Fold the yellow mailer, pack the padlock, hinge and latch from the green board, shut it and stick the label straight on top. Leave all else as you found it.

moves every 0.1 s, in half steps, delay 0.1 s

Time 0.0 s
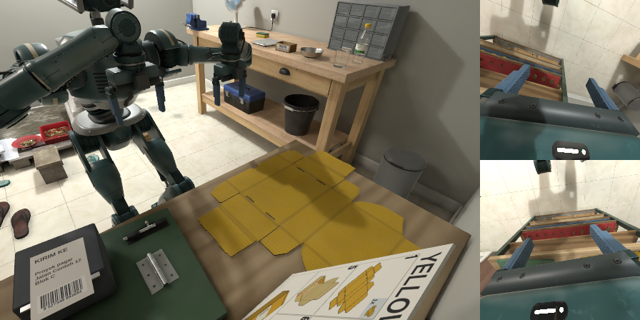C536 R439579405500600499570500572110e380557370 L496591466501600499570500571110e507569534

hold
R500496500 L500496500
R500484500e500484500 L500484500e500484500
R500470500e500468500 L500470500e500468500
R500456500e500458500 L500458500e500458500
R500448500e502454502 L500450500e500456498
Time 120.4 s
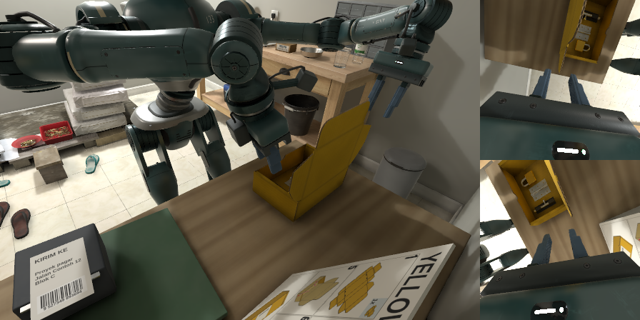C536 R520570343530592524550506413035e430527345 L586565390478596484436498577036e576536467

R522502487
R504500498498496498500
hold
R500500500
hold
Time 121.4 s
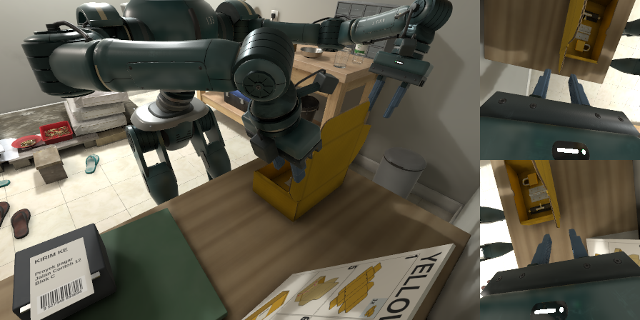C536 R526570339531591529565502424035e438529347 L586565390478596484436498577036e576536467

Re502512502 Le498512494
Re504516504 Le496514494
Re504516504 Le496512492
R500498500e506518504 Le496516490
Re506516506 Le496516490
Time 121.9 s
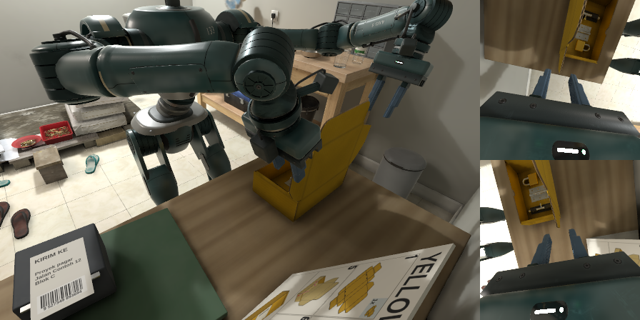C536 R526569339531591529565502424035e439532347 L586565390478596484436498577036e575539466

Re506520506 L502500500e494518490
Re506520506 Le494514490
Re508518506 Le494512490
Re508518508 Le492514490
Re508520510 Le490516488
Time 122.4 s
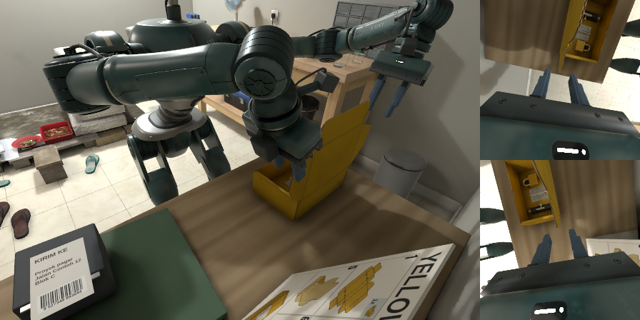C536 R526569339531591529565502424035e441537349 L587564390478596484436498577036e574543463

Re510522510 Le488516486
Re512522512 Le488516486
Re512522512 Le486514486
R500500500e514522514 Le486514484
Re514520514 Le484512484
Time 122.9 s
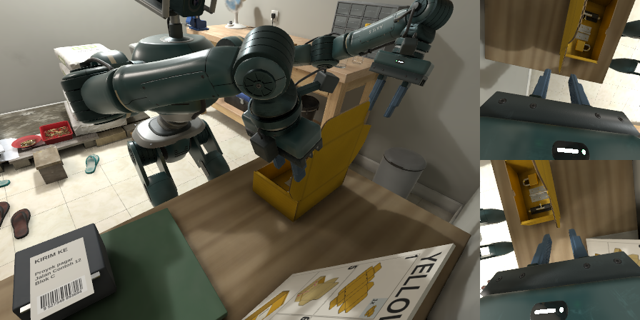C536 R526569339531591529565502424035e444543352 L587564390478596484436498577036e571547460

Re514520514 Le482506486
R500502500e516520516 L500502500e480502489
Re514516514 Le482500490
Re510510510 Le486498492
hold
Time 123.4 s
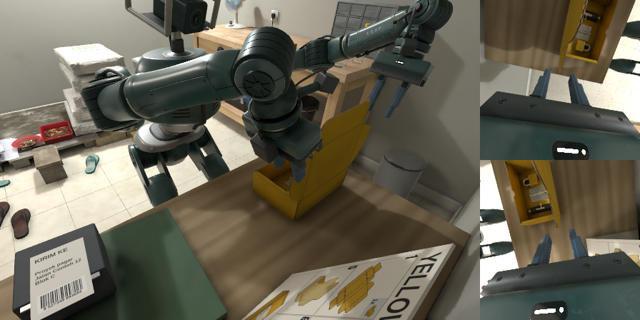C536 R526569339531591529565502424035e448548356 L586565390478596484436498577036e565548456

Re504506504 Le494500498
L500502498
hold
hold
hold
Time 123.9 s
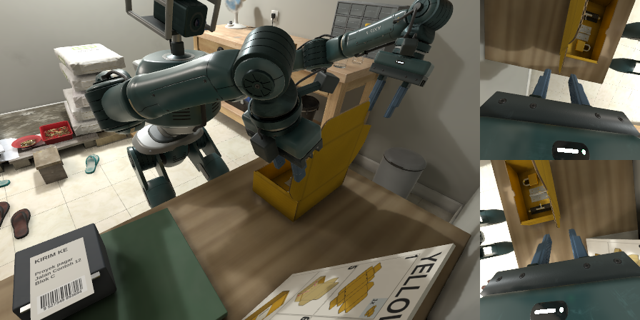C536 R526569339531591529565502424035e449549356 L586565390478596484436498577036e564548455

R502506500500502500496 L500506500500500500493
R506522506 L494530496500498500500
R512538512500502500492 L488556494500496500478
R514546516 L486566492
R514546516502502500487 L486556492498498502500
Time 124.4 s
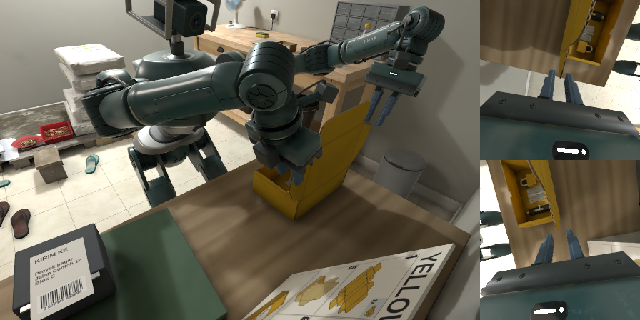C536 R528575340531591528564502423027e447551355 L585573389479596484434498575016e568552458

R512540512 L492532496498498502500
R510532510500500500500 L498512500
R504518506
R500506502
hold
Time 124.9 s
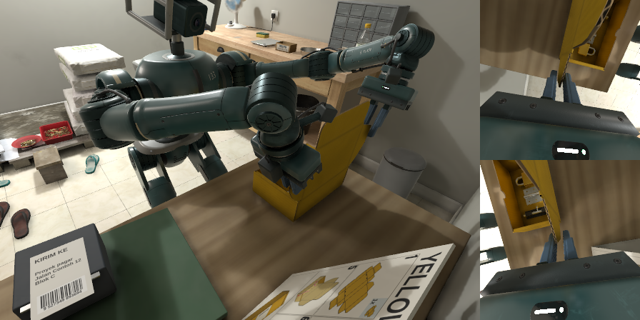C536 R530583343532591528564502423014e446556352 L583578388478596482434498575014e571558462

R502500500500500500486 L500500500500500500486
hold
R500500500
hold
hold
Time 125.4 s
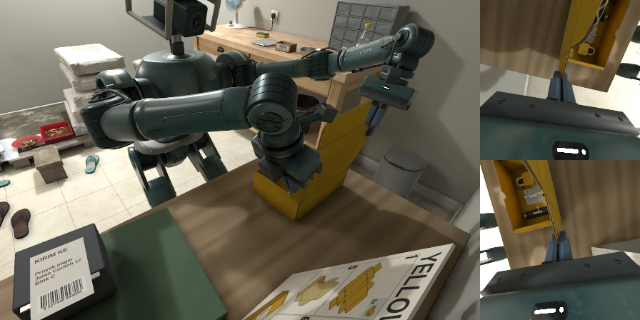C536 R531583343531591528564502423002e446556352 L583578388478596482434498575002e571558462

hold
R496500508500524500500 L494500504502476500500
R492500518500550500500 L486500508502450498500
R491498524498560500500 L482500510502440498500
R493498524498558500500 L480500508502442500500
R497498526500558500500e464470501 L480500506502442500500
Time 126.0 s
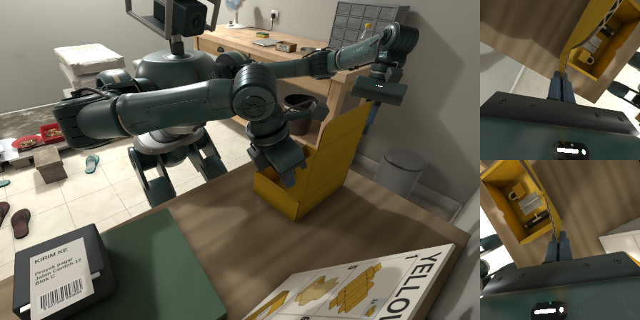C536 R529583346539591516534502406002e437554349 L581578390486596476412499548002e574559469

R499498526500560500500 L478500505502440500500
R501498526498560500500 L478500503502440500500
R503500528498558500500 L478500503500440498500
R505500528498558498500 L478500501500440498500e498486510
R507500526498558498500 L478500501500442500500e496482504
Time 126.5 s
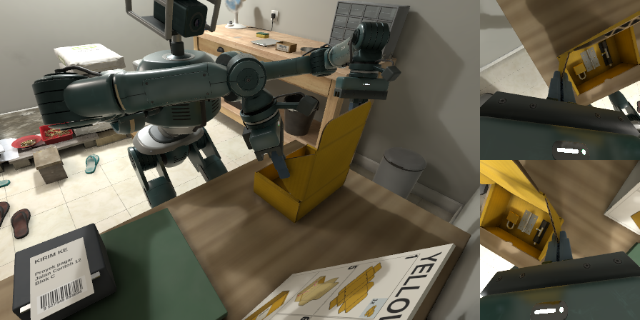C536 R528583353542591492480500402002e431546351 L575578391502596472400500495002e576558475

R509500526498558498500 L478500497498442500500e494482496
R511500524498558496500 L478502497498440498500
R511502524496556494500 L478502497494444498500
R509504522494552492500 L480504499492450496500
R506506520492544488500 L480506501488456494500
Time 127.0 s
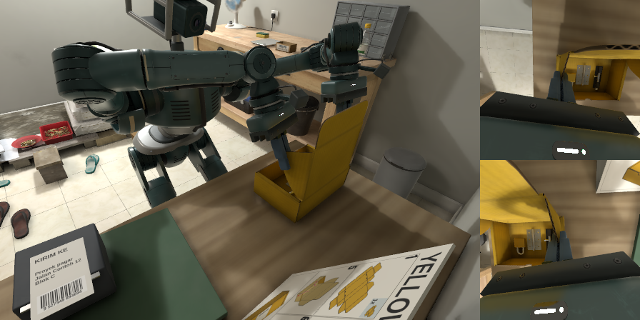C536 R530583359534588468433500426002e437537358 L570579391518594473416501445002e575554475

R502508518488534484500 L482508502484464490500
R498512516482522480500 L484514508478476487500
R494518516477512477500e496476518 L484518514474488481500
R490520516473506475500 L484520516471494477500
R488522516471502475500 L484522518471498477500
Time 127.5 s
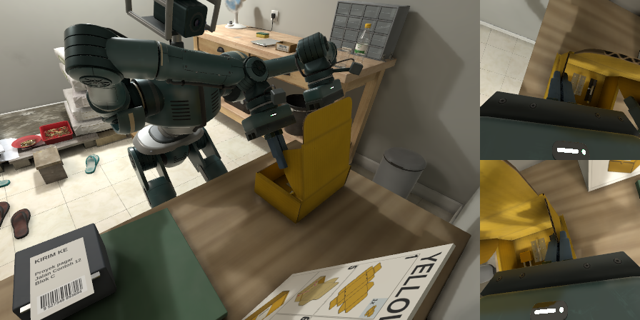C536 R530587364542572445418504443002e440530365 L564583393540582458431497428002e576555481

R490524512471502477500 L486526516473500477500
R492526510471502477500 L488528516473500477500
R492526508471502475500 L488528514471498475500
R492526508473500477500 L488528512473498477500
R494516506484500486500 L492516508484500486500e502510508
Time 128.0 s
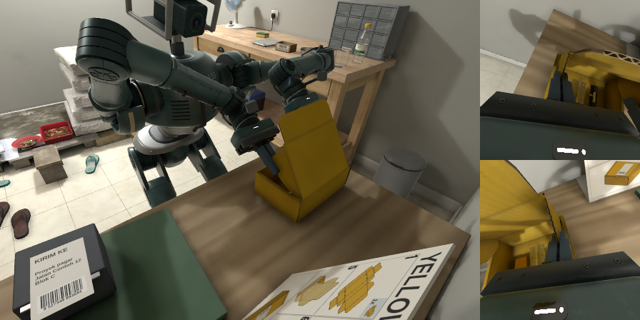C536 R528594366554546430419507442002e444529367 L561589397555559441430494429002e578560488

L498506504
L500500500500500500500
L500500500
hold
L500500500500500500514
L500500500500500500512
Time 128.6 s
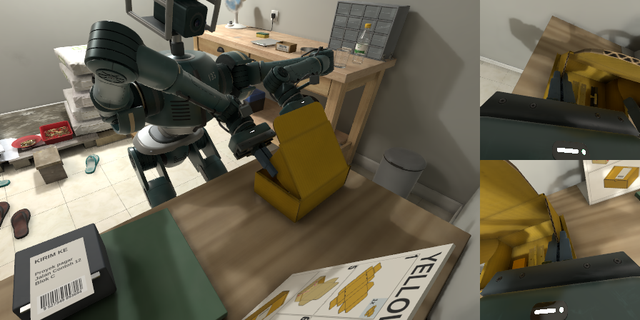C536 R527595367556541428419507441002e447530368 L561590397557554438430493429003e579562489

hold
hold
R500500500 L496502502
L483512520
L475518541502496502500
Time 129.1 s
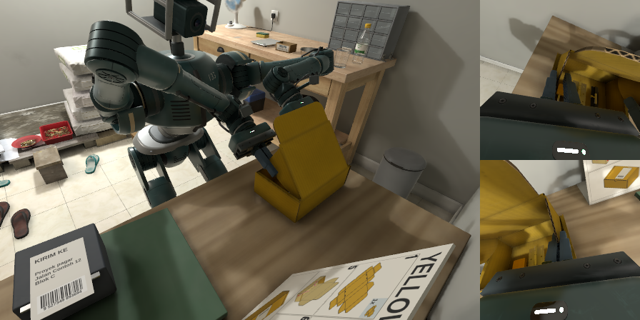C536 R527595367556541428419507441002e447530368 L560590398557554438430493429014e579562489

L503506552502484502500
L537486547504476500500
L549472525518502496500
L542464499532536493500e494486560
R500500500500500498500 L534460485540554493500
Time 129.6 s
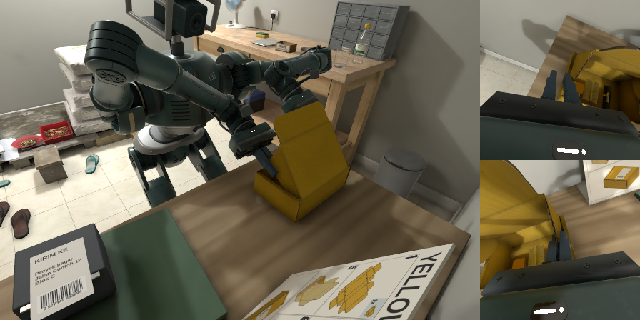C536 R527595367556541428419507441002e447530368 L565589408559559445432501427014e579562496

L530454481542560491505
L523446479542560491500
L517438478540560491509
L511434476540560491500
L509432476542560491505
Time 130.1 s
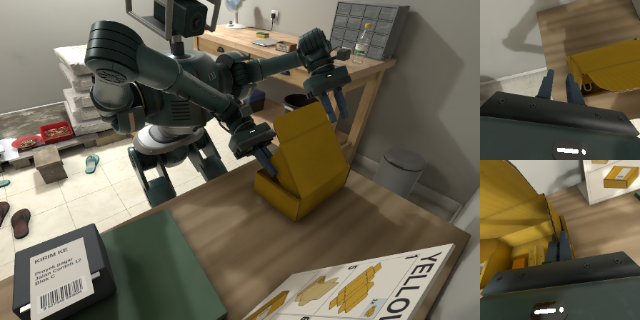C536 R527595367556541428419507441002e447530368 L572574402535577446406526478025e577557501

L503436474542560491500
L491446470540560491514
L463466455540558489500
L434486436540558489518e457454391
L414502426540556491500
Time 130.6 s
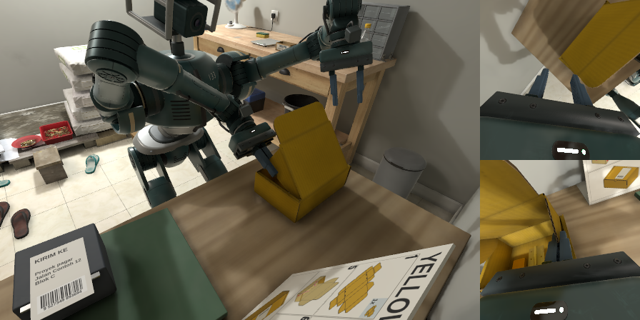C536 R527595367556541428419507442002e447530368 L567561393517592465414531540048e573546481

L412510430536552491512
L425522456528538495500
L446530485520524501500e475494459
L466540509520512511500e490496484
L476546517524504519500e494502490
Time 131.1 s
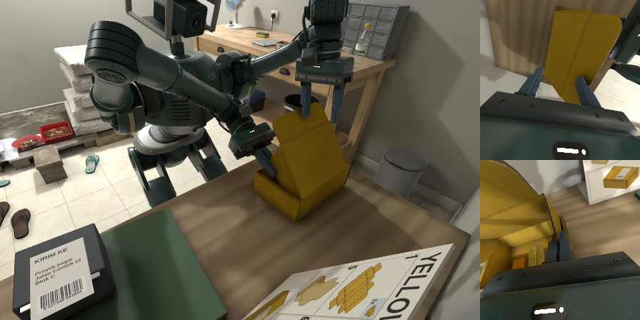C536 R527595367556541428419507441002e448530368 L548567382509599489435514575064e560539457

L484552514527500525500e496510482
L490554510527498525500e497520478
L494550506522498519500e497520478
L498544502516500514494e496512484
L500534500502500502500
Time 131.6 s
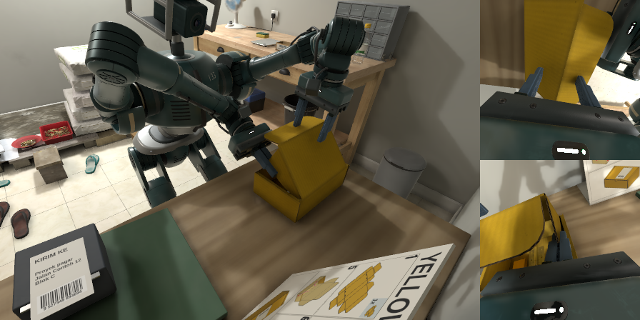C536 R527595367557540428420508441002e448531368 L545577384491599510435487575064e559542452

L502522498488498490488
L506514496482498484500
L506512494482498482493
L506512494482500482500
L506510496482500484500
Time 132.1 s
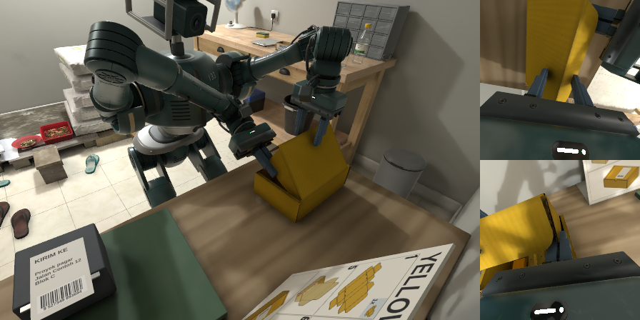C536 R527595367556541428419507442002e447530368 L545581384500600500435500576046e560541455

L506508496488498490500
L506504498494498496500
hold
hold
R500500502500500498514
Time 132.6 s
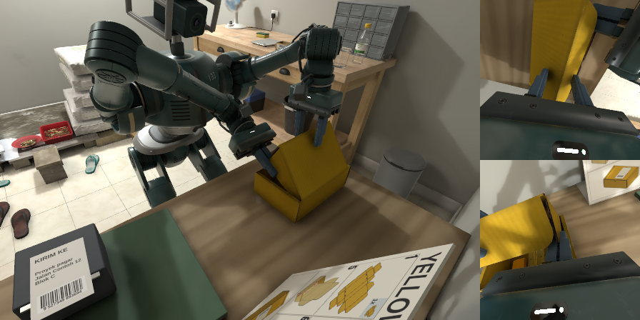C536 R527595367556541428419507442002e447530368 L546582383505600494435508576046e562540459

R500500502500500498510
hold
hold
R488500514498498502500 L504504498496498498497
R467498541496494504500e496482514 L504506498494498494500
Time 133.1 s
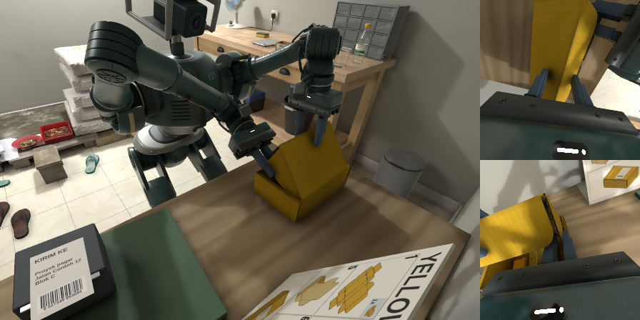C536 R527595367556541428419507442012e447530368 L546582383505600494435508576046e562540459

R463496545e494480516 L504506498492500492495
R479498525e496488508 L504506498490500492500
R480494491500510500504e490492500 L504506498490500492495
R455478457500528500500e476486499 L504506498490498492500
R432468440500542500505e464482497 L502506498492498492497
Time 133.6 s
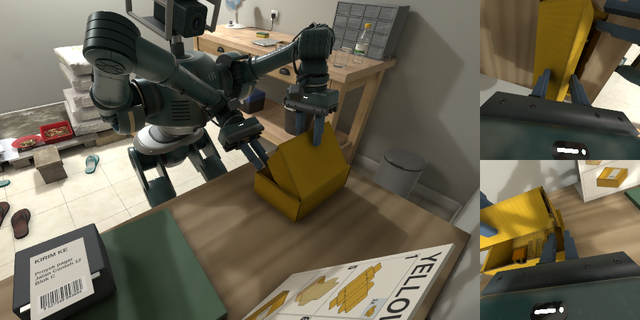C536 R519593372554540426418505443016e446527371 L546582383512598486436518575037e563539462

R424466434500548502500e462484495 L504506498492498492500
R441474449500538502500e470488497 L502510502488500490500
R471488475 L498518506482500484500
R494498494500506500500 L494526510478498481500
R500500498 L496520506484498486500
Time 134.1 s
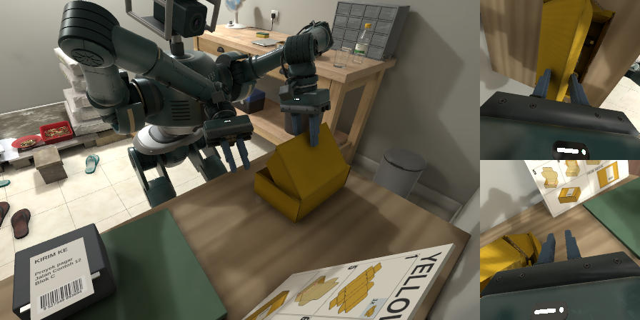C536 R505587360530540414405505469021e438524370 L546585384522594474439534571035e564539466

hold
hold
L500500500500500500500
hold
hold
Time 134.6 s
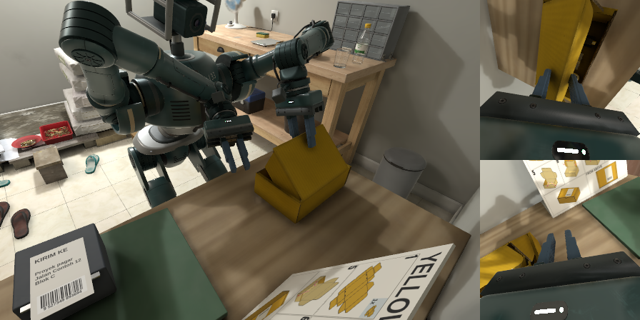C536 R505587360529541413405505470021e438524370 L545586385526592470440540570036e565538468

hold
hold
L498520504486498486500
R500498500 L494538510471498475506
L490540512478500483500
L492532510494500496500
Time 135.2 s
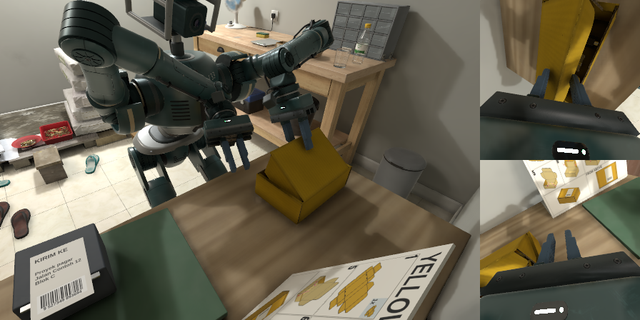C536 R505586360530540413405505470021e438524370 L544590386536584459445554563043e566538471

L492524508510500508497
L492520508518500516500
L494514506523500521490
L496512504525502521500
L496512504527502521508
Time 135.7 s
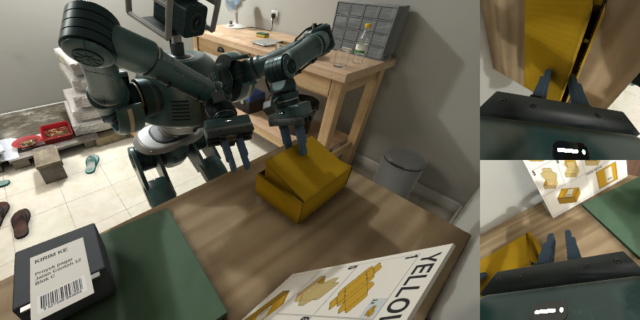C536 R505586360530540413405505470021e438524370 L542595388525592471440539570034e567541469

L496514504525500521511
L496514502525500523500
L496514504525500521508
L494520506525500521500
L494522506522500519500
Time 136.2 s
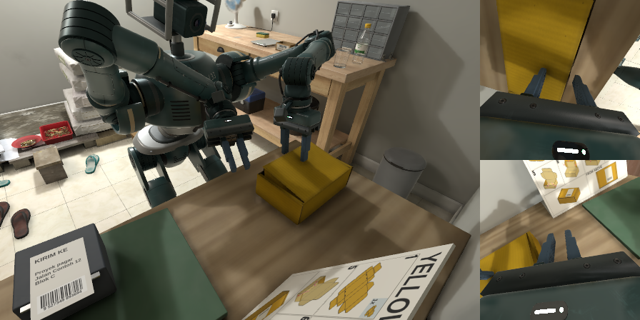C536 R505586360530540413405505470021e438524370 L541598389509599490435513575053e567544464

L496516506514500514500e498508488
hold
L498502502
hold
hold
L510466500500500502495
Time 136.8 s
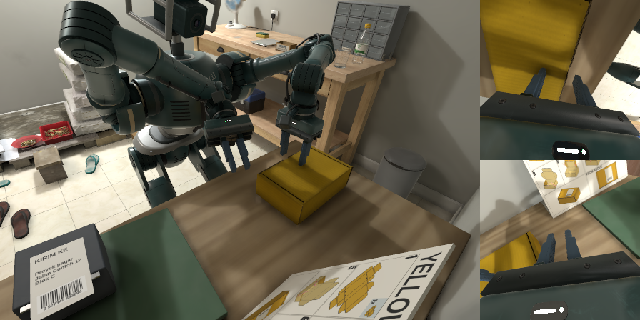C536 R505586360530541413405505470021e438524370 L540600390501600498434502575053e567546462

L526432499498500504477
L556422499492500510500
L582434500488500514468
L596440502488500516500
L590444502488500516500
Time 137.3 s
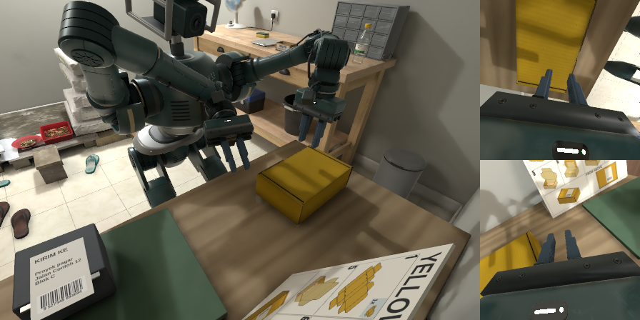C536 R505586360530541413405505470021e438524370 L551586390494600494434501575026e568545466

L556466501492500510500
L520490499
hold
hold
hold
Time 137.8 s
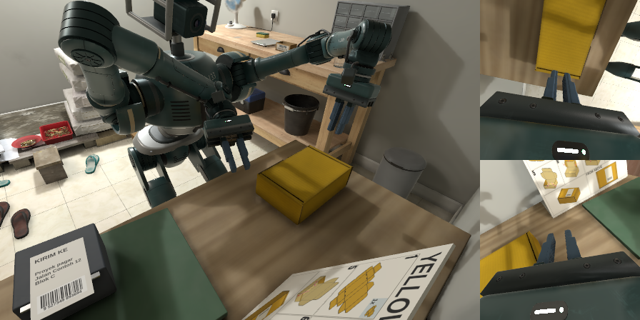C536 R505586360530541413405505470021e438524370 L564578390486598488435500576012e569546469

hold
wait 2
R500502500e506494498 Le500490502
Re510490498 Le502486502
Re512488498 Le504488504
Re512488498 Le506490504
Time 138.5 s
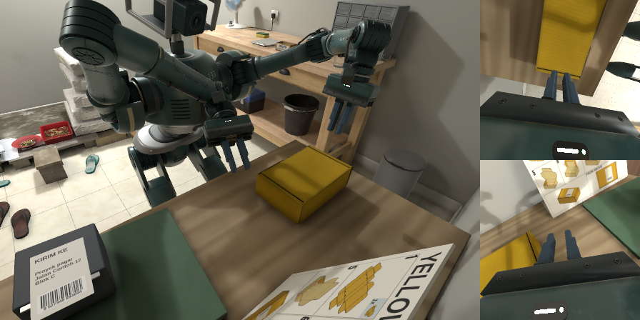C536 R505587360530541413405505470021e439523370 L564578390487598488434500576012e570544469

Re514486496 L500502500e506486504
Re516486496 Le506484504
R500502502e520484495 Le506482504
Re522482495 Le508480504
Re524482495 Le508478504
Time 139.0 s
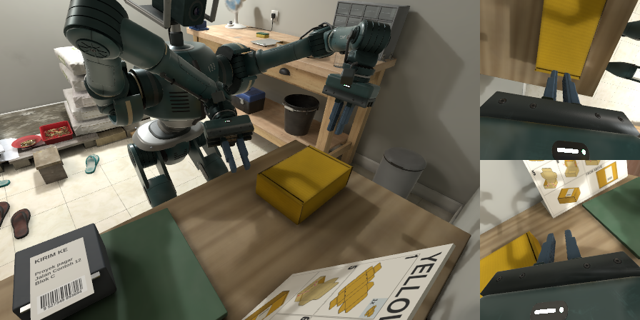C536 R505587360530540413405505470021e443519369 L564578390487598488434500576012e571540470

Re524482495 Le508478504
Re524482495 Le508478504
Re524482495 Le508476502
Re524484495 Le506476502
Re524484495 Le506476502
